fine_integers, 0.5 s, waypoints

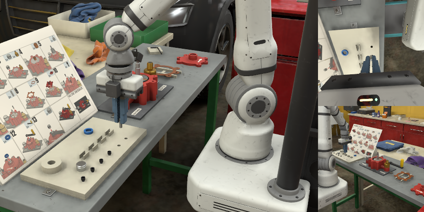R 359 186 72, 0 1 -100, -100 -2 0, 6. Camera -95 989 558, 35 -83 -44, -92 -40 1
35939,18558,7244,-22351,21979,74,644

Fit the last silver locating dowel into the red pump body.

38643,-234,11479,-22593,21765,-14,45
